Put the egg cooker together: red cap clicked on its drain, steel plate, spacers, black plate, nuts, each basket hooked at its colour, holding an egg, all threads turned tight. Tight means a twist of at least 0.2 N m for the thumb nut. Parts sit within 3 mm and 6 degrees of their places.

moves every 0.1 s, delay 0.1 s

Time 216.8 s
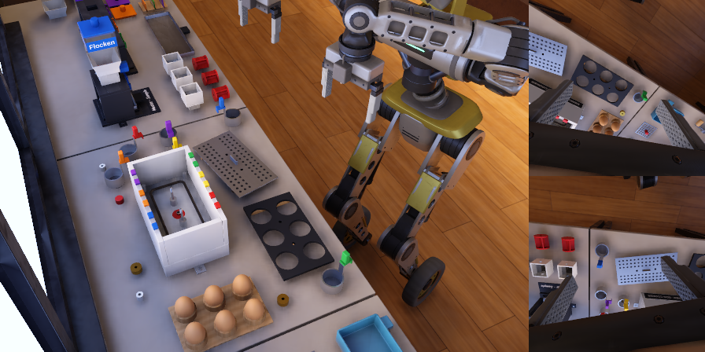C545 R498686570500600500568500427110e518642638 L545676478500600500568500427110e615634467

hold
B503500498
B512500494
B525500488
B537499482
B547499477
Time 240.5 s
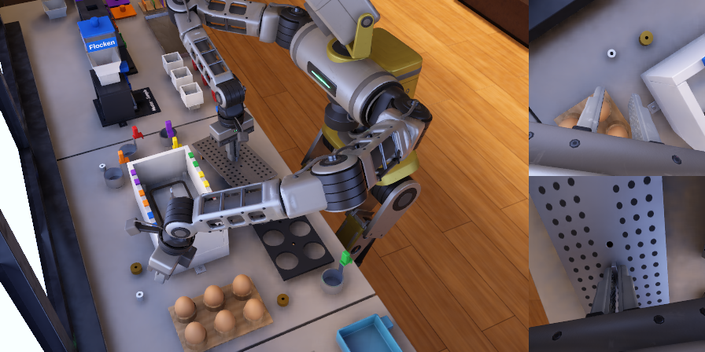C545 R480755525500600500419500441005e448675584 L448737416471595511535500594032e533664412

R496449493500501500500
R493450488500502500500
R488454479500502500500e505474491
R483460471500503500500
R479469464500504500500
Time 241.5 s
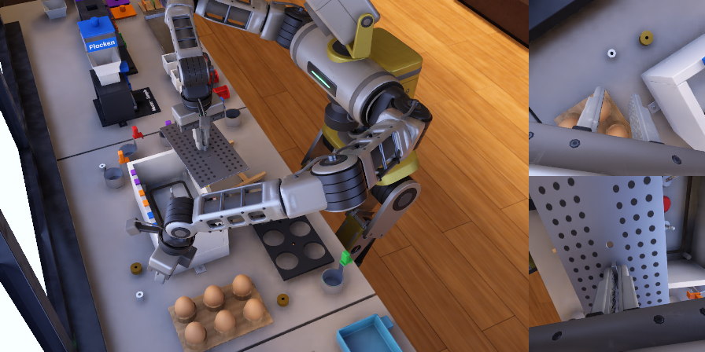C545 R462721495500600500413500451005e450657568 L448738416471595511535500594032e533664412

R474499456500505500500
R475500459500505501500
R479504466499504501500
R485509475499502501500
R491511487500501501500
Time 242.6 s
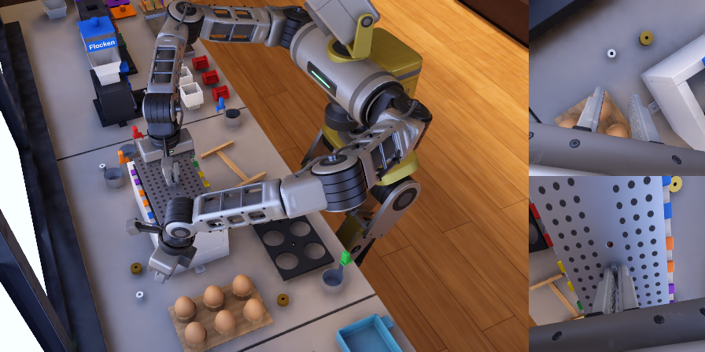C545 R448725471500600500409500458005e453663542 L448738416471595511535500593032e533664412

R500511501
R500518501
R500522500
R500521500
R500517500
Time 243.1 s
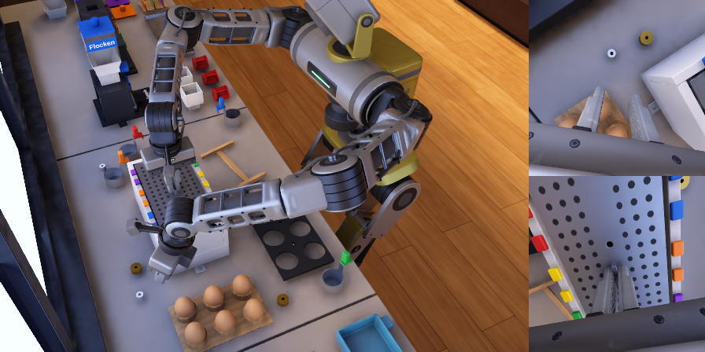C545 R448733471500600500409500458005e452666542 L448738416471595511535500594032e533664412

R500512500
R501507500
R501503500
R500500500
hold
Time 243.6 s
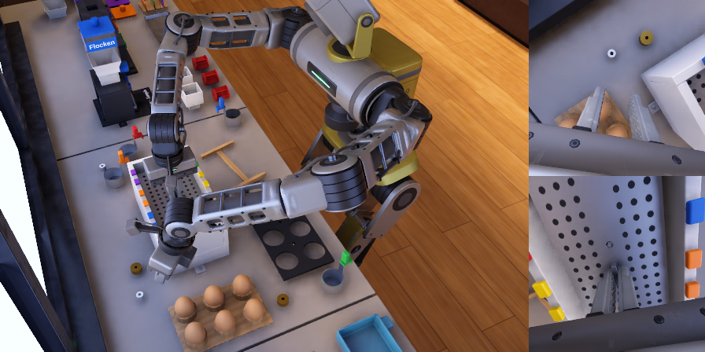C545 R448739471500600500409500458005e452670542 L448738416471595511535500594032e533664412

hold
R500504500
R500510500
R500516500
R500517500
R500514500
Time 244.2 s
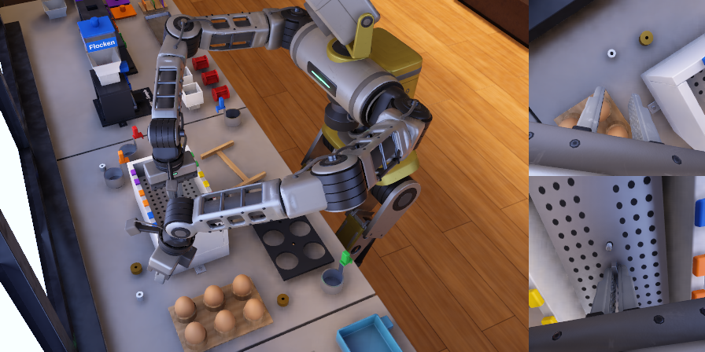C545 R448744471500600500409500458005e451672541 L448738416471595511535500594032e533664412

R500508500
hold
hold
R500501500500500500510
hold
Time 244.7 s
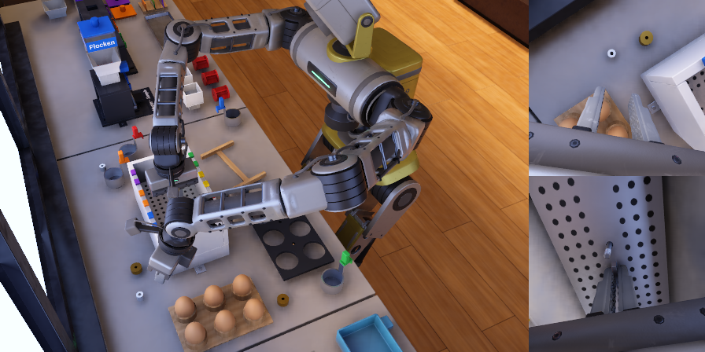C545 R448748471500600500409500458005e451674541 L448738416471595511535500594032e533664412

hold
hold
R500499500
R500493500
R500484501
R498471502
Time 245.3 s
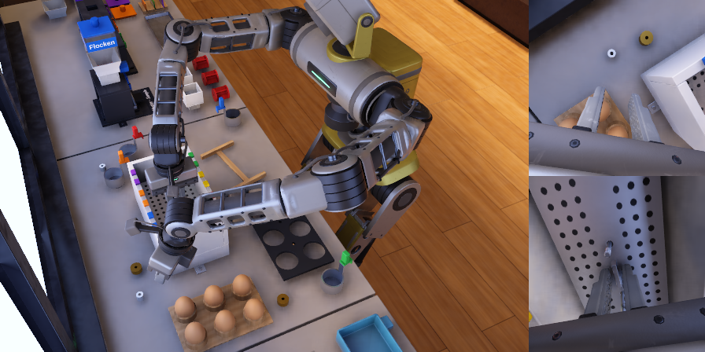C545 R448746471500600500409500458015e451674541 L448738416471595511535500594032e533664412

R495461505500498500503e501477507
R489459511501494500500
R481464517502490501500
R471476524502486501500
R465488530502482501503
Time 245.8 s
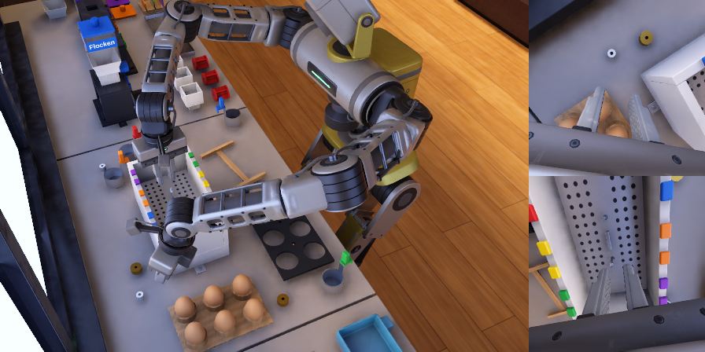C545 R441727477499600501414500448018e451664546 L448738416471595511535500593032e533664412

R461497533503481502500
R461502534503480503500
R461505534503480503500
R460505534502480503505
R460504533502480503500
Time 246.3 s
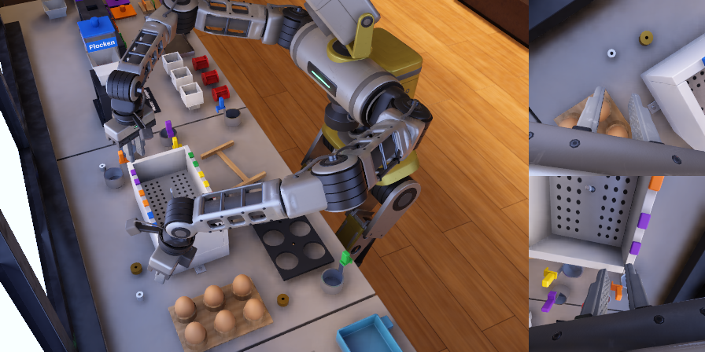C545 R420726495494600505439500421026e448665559 L448738416471595511535500594032e533664412

R461505533502480503500
R461506533502480503500
R461508532501481503504
R464515530501482503500e499507513
R468525527501483503500
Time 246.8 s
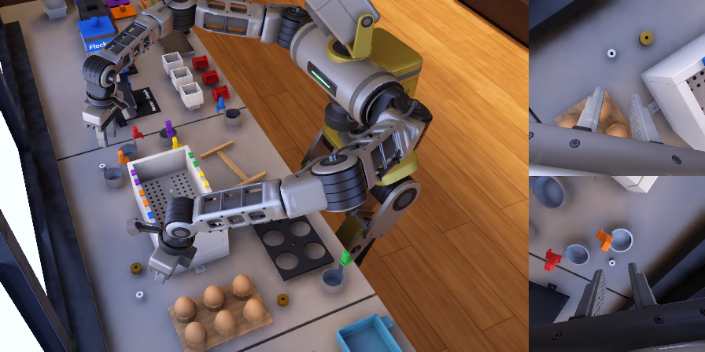C545 R399730513487599503471499404030e447669570 L448738416471595511535500594032e533664412

R475535520501487503500
R482541514500491502500
R490539508500495501500
R495533504500497501500
R499523501
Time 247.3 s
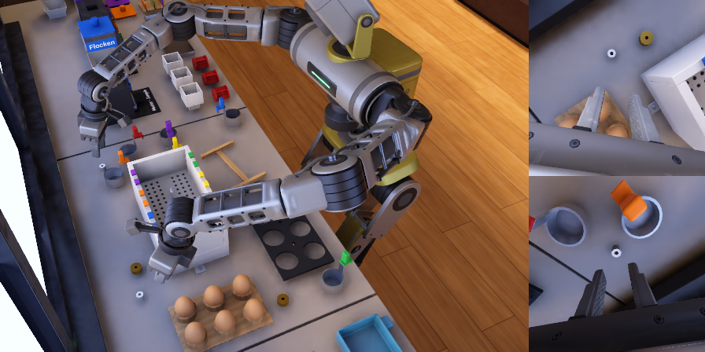C545 R388749522483599502489500401030e446678572 L448738416471595511535500594032e533664412

R500514500
R500506499
hold
hold
hold
R500505499
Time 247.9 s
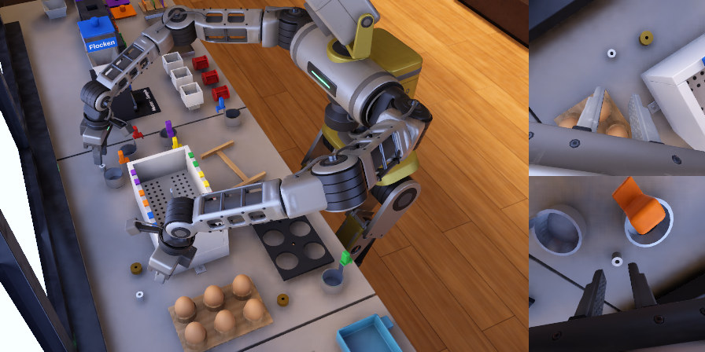C545 R388755522483598501490500400030e446682572 L448738416471595511535500594032e533664412

R499510499
R499516499501500500500
R500519499
R500517500
R500510500
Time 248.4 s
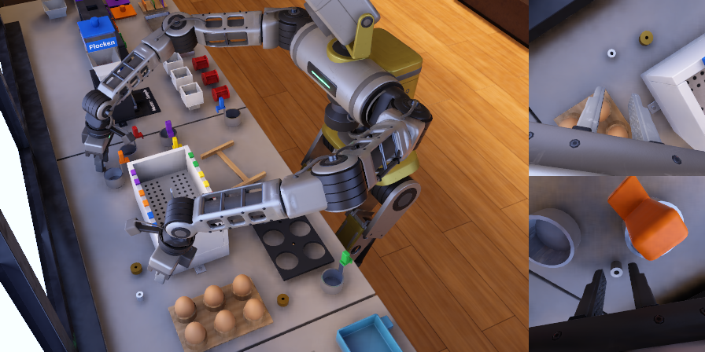C545 R388762522483598502490500401030e446685569 L448738416471595511535500594032e533664412

R500504500
R500501500500500500469
hold
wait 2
R500499500
R500493500
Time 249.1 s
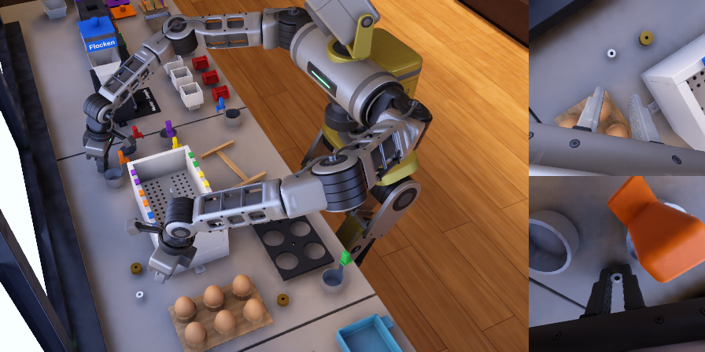C545 R388764522483598502490500401015e446687569 L448738416471595511535500593032e533664412

R500484500
R501470499500501500500
R504459497500502500500
R508453494500505500500
R514453490500508499500
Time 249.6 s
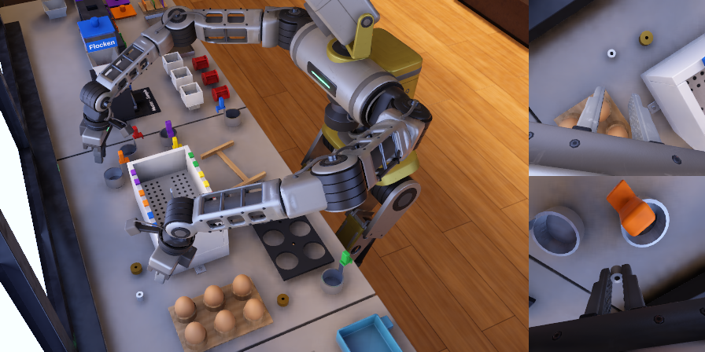C545 R389752521482598502489500401015e446680571 L448738416471595511535500593032e533664412

R521457484500511499500e503473498
R527463479500514500500e503475494
R534473475500518500500
R538482472500521500500
R540489470500522500500
